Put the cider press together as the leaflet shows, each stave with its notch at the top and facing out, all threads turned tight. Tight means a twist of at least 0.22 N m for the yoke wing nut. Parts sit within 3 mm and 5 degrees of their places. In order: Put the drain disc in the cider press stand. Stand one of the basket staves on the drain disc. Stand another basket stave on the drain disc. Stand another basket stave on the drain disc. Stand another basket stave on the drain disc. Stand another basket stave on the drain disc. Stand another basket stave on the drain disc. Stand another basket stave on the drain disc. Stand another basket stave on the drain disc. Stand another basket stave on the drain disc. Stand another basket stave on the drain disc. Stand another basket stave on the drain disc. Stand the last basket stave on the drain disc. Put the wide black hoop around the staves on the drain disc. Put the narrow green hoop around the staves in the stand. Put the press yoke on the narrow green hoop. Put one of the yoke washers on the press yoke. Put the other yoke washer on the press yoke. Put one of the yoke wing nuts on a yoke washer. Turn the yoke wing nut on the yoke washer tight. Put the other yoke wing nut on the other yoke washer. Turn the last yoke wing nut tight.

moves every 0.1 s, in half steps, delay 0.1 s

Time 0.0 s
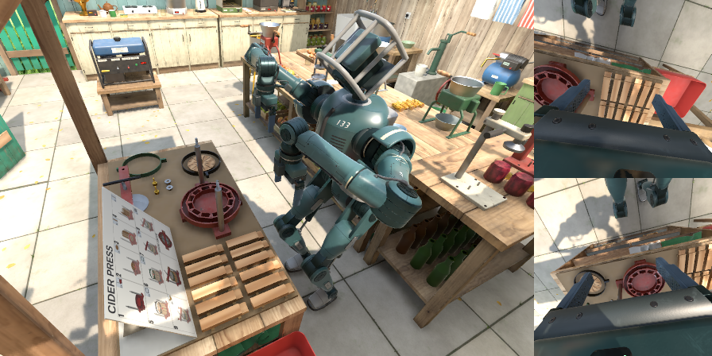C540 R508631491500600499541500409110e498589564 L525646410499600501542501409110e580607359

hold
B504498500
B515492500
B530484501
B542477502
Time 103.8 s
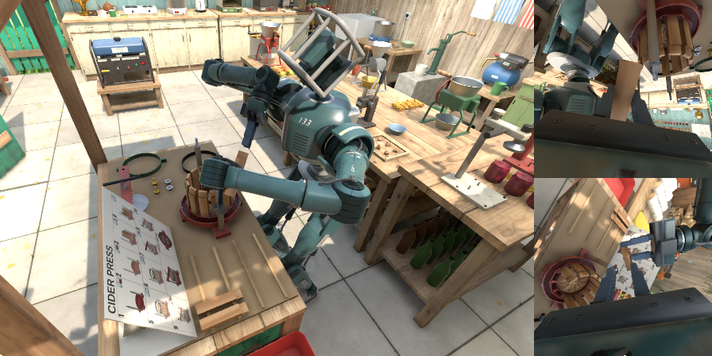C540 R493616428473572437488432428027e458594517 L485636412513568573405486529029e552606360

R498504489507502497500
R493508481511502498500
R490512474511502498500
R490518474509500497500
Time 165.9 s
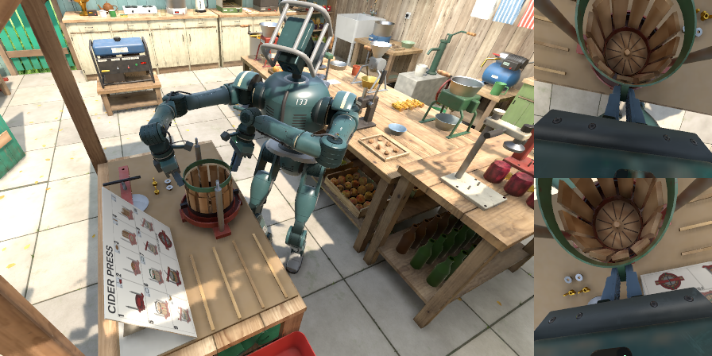C540 R434666440523597508541498409011e419624509 L479665461470594486459500591012e559619428

R500520500 L502524500
R500516500498500502500 L504520501500500500500
R500510500 L502514500
R498504500
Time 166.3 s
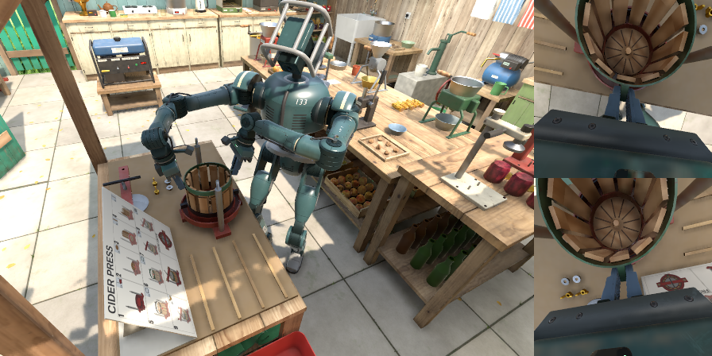C540 R434669440522597508541498409011e418626510 L479670461469594486459500591012e559622428

hold
L502500502502498498500
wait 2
R500500498 L502502500
R500502498498500502500 L502506500500500500500
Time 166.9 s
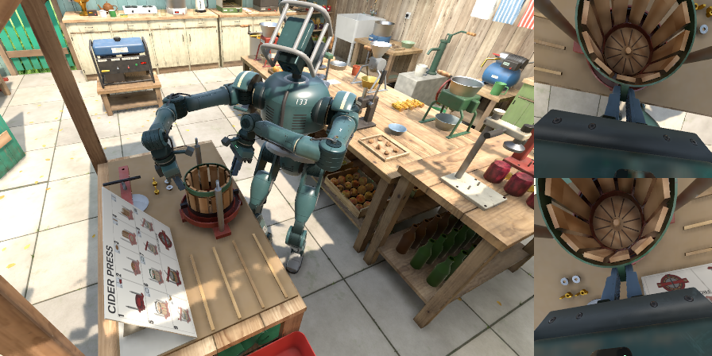C540 R434670440522597508541498409011e418626510 L479670461469594486459500591012e559622428

R498502500497500504500e498494502 L502508500
R498504500499500504512e497490504 L502508500500500502512
Re500496502 Le502506498
hold
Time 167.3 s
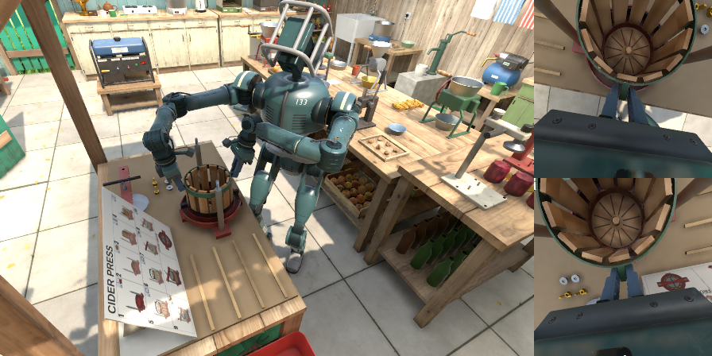C540 R433671440520598507541498409022e418625510 L479672461468593485459500591024e560623428

hold
hold
R500498500
R498494500500502500500 L502494500
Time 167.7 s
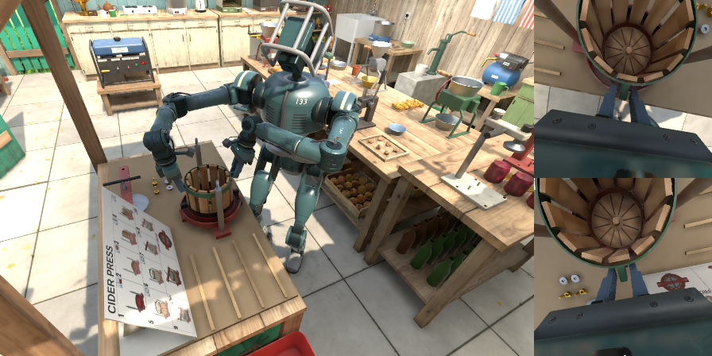C540 R433670440520598507541498409023e418625510 L479672461468594485459500591024e560623428

R492478499498506500500 L512478502498504500500
R480466501498512500529 L525460496494510497500
R452466507494532501500 L548450479487522492500
R425474513491552503500 L571450461482536487500
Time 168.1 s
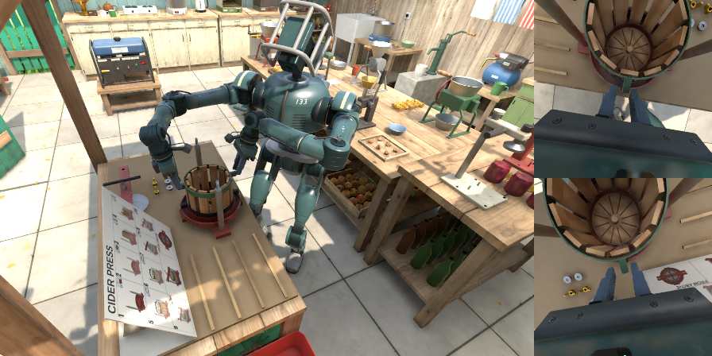C540 R428665440520598502530496405037e417623513 L485665459469594483466506594024e564618426

R401490523489568502500 L589458447478544484500e590460482
R388504529490574500500 L601466437478548482500
R383512536490576496500 L604468433481548481500
R383512538493576493500 L606468434481546481500
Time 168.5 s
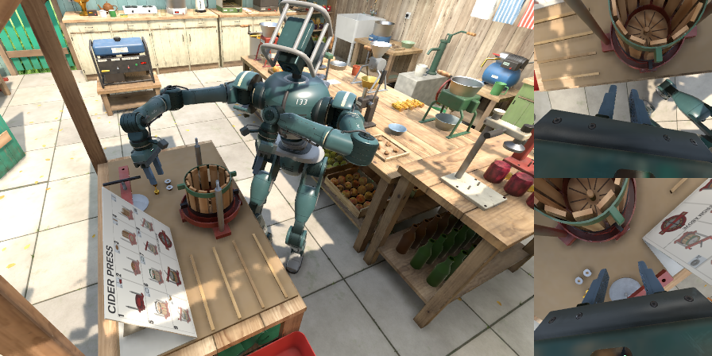C540 R406665446518597485478489403053e411624526 L505656446474594478501523597024e586612423

R387510539496574489500 L608468434483544481500
R393510540496572487500 L607468436485544479500
R403512535496568487500 L607466438487544480500
R414516531498564488500 L606464442489546478500
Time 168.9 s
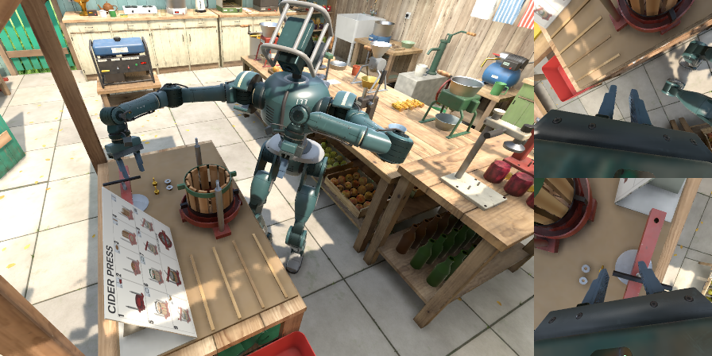C540 R380667455516595472426492433053e409626534 L531648431479595475540532586024e611611426

R433522524500556488500 L604462443491544478500e599500538
R453526513500546490500 L601462447493542481500e587500542
R475520504499530494500 L590464455495540481500e571504537
R492510501499514496500 L581466462497538483500e553502535
